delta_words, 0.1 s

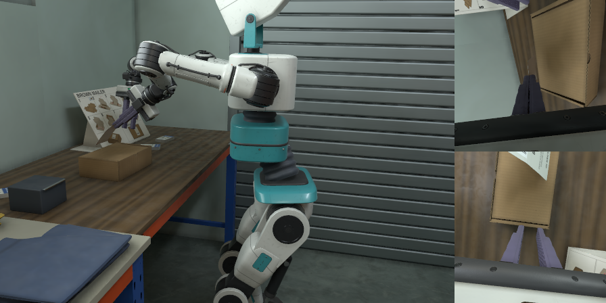R -404 332 1674, -8 96 -26, -95 0 31, 28. L -405 293 1502, -75 62 23, 59 78 -19, 0. Base. Camera 483, 1 25 97, 100 -3 0

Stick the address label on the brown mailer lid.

R right 1 up 1 tipaway 0 L right 9 down 1 away 36 tipaway 0 B500500500
